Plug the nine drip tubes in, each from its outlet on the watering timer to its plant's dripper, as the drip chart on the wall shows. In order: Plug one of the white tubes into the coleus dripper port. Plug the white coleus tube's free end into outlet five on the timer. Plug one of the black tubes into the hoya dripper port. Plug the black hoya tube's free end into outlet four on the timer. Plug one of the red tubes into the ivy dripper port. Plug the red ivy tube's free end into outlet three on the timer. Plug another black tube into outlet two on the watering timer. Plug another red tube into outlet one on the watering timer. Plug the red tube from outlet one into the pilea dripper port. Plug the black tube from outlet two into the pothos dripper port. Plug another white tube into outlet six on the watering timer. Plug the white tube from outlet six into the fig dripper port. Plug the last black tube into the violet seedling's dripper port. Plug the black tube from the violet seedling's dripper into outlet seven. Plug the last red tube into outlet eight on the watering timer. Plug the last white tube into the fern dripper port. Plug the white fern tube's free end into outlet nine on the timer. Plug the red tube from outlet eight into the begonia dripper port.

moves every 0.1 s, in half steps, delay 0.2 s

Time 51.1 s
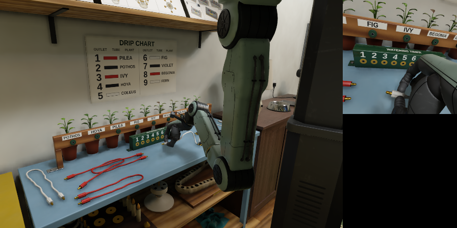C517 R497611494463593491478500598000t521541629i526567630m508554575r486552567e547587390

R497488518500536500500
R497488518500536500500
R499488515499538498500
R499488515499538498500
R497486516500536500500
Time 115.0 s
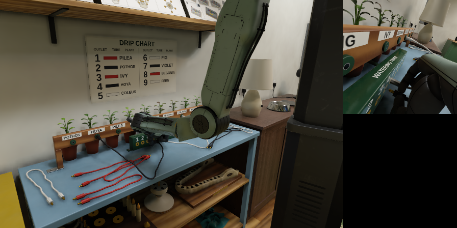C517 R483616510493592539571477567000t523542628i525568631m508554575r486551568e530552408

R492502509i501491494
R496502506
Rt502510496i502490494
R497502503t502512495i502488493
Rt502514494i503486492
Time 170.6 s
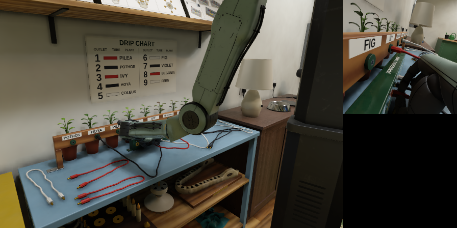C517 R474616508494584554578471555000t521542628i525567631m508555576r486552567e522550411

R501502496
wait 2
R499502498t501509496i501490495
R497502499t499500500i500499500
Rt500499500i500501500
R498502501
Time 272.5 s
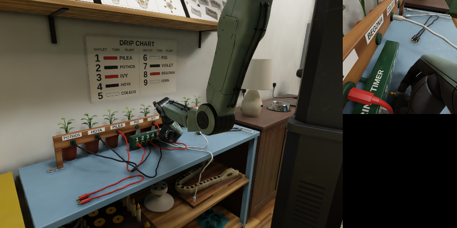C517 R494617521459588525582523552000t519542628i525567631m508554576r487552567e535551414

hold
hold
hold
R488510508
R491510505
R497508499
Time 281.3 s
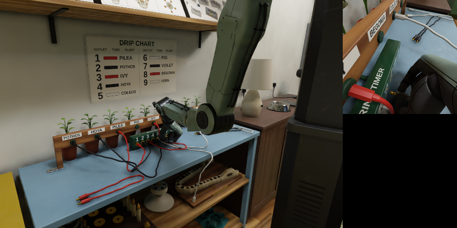C517 R494617521460589524582523553000t519543628i524567631m508554576r487552567e535551413

R485506513
hold
hold
R493506504t508519490i504481488
R499506498499502498500
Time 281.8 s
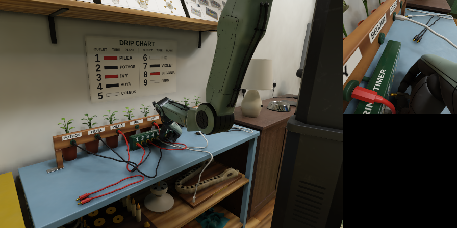C517 R493617522459588524582523553000t517543628i524567631m508554576r487552567e535551414

R499508498496498495500
R500508500493494492500
R502508499493492492500
R503508501494494494500
hold
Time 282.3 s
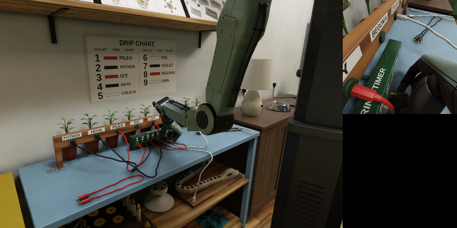C517 R494617521460589520580523555000t518543628i525567631m508554576r487552567e535551414

R498506501499500496500
R497506499
hold
hold
R496510499503508501500
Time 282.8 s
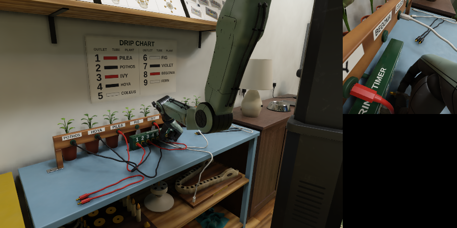C517 R495617521462591516579523557000t519543628i525567631m508554576r487552567e535551415

R496514499508514504500
R494514500510516505500
R492514501508516504500
R489516506504512501500
R486514509
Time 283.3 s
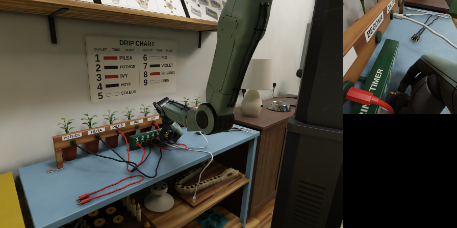C517 R495618521460588525584524549000t519543628i525567631m508554576r487552567e535551414

R483514512
R482514514501502497500
hold
hold
hold
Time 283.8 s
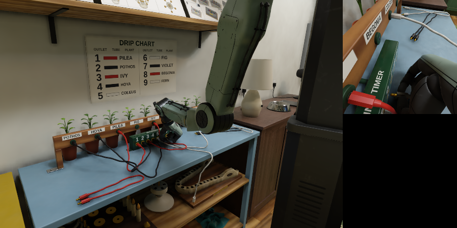C517 R494618522459587526584525549000t515544628i525567631m508554576r487552567e534551415

hold
hold
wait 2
R492514501
R496514495499500496500
R499510496496492493500
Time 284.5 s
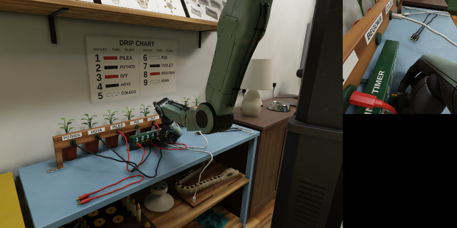C517 R494618522459587526584525549000t515544627i525567631m508554576r487552567e535551414

R497508499493488492500
R498506501493488492500
R500504500495488491500
hold
hold
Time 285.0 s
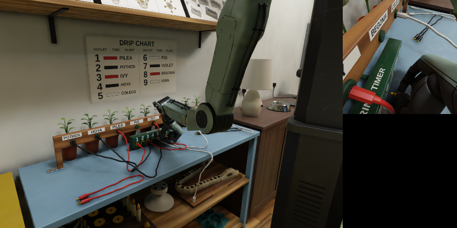C517 R494618521460590517579525556000t518543628i525567631m508554576r487552567e535551415

hold
hold
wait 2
R511500494
R525490492
R535470493501498497500
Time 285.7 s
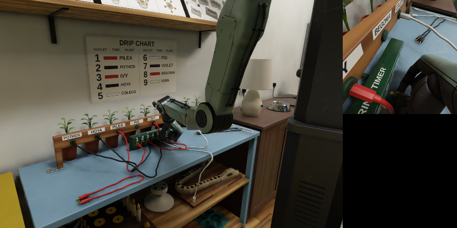C517 R495617521461591516579524557000t519543628i525567631m508554576r487552567e535551415

R542452495503498495500
R544440499504498494500
R544434500504496494500
R545430502507496496500
R547426504508496499500
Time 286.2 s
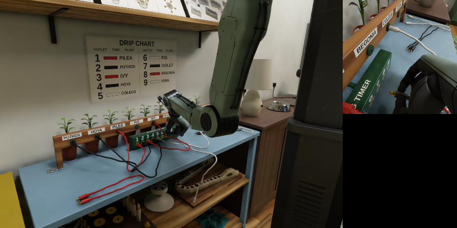C517 R505606520464592517578520559000t520542628i525567631m508554576r487552567e539553409

R550422505511494503500
R553416508514494506500
R554412510516492510500
R554410510518492511500
R554408512518492511500t505519491i503483490
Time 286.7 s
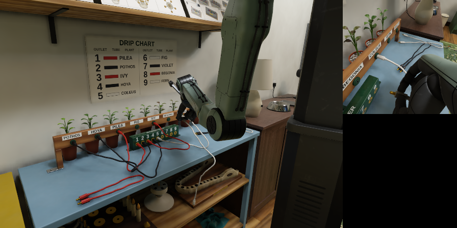C517 R519584522460588525575515565000t520542628i525567631m508554576r487552567e544553404

R554410512516492512500t504516493i502485492
R554412512517492513500t504515493i502486492
R554412512517490513500t503513494i501487493m500500499
R553410514517490513500t503511494i496490494
R553410514517492513500t505513493i495490493
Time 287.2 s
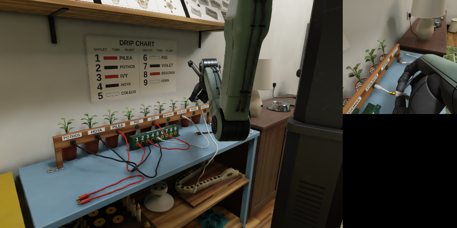C517 R534558525448578535567512573000t520543629i533565631m508554576r487552567e547553405

R554414516517492513500t505515492i500486491
R553416521518492515500t505517491i503484490m500500501
R550416526516492518500t504519490i501483489
R549418528516492518500i500484490
R548420533516492518500t504514494i502487493m500500499r500501499
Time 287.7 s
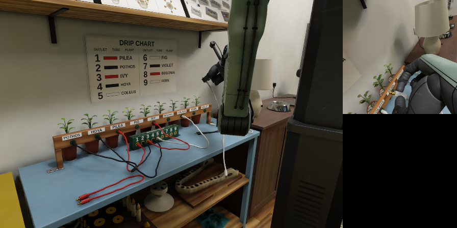C517 R546535530436565541560509580000t521542629i528567631m508554575r487552567e551552414

R547422535514492518500t503510496i502490495
R546424538514492518500t503512494i502489493
R546426540517494520500t504514493i503487492r500500501
R545426542515494520500t503514493m500500501
R543426543515494520500t503512495i502489494r500499500
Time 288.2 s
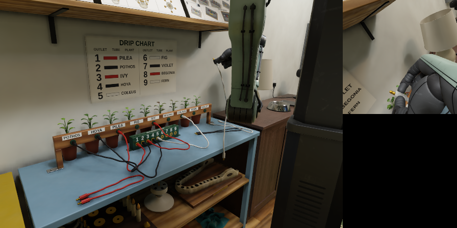C517 R560510540421544543551506586000t521542629i524567632m508554575r487553566e565545432

R543428543515494520500t502511495i499490494
R542432539512494519500t503513494i500489493
R533444531511494515500t503512495i502489494
R522462522508496512500t503513494i503488493
R510480511t503514493i503487492r500500501
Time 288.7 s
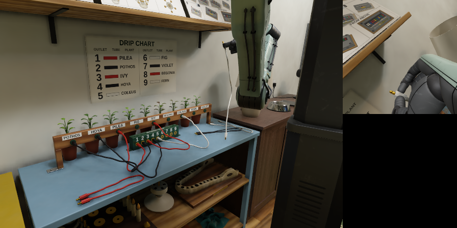C517 R571491551413524542544504590000t521542629i524567632m508554576r487552567e575537443

R503494503i502487492
Rt502510495i498490494
hold
hold
hold
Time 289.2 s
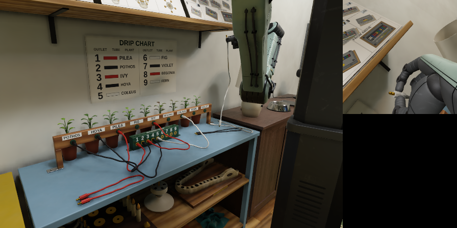C517 R574486554411518541542503591000t520542629i526567631m508554576r487552567e578534446

hold
hold
hold
hold
hold
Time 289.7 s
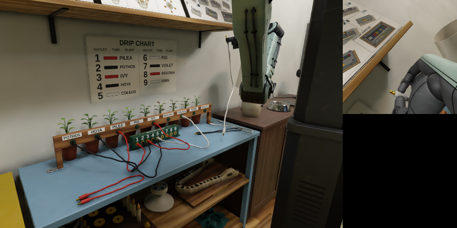C517 R574486554411518541542503591000t521542629i524567631m508554576r487552567e578534446

hold
hold
hold
hold
hold
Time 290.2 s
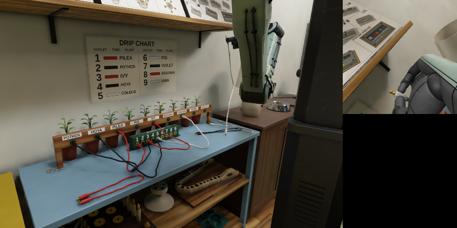C517 R574486554411518541542503591000t521542629i524567631m508554576r487552567e578534446

hold
hold
hold
hold
hold
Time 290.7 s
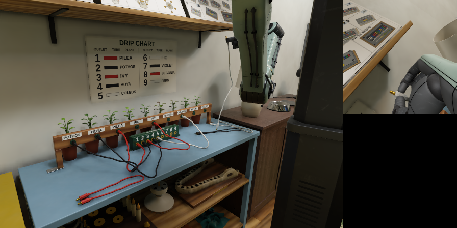C517 R574486554411518541542503591000t521542629i524567631m508554576r487552567e578534446

hold
hold
hold
hold
hold
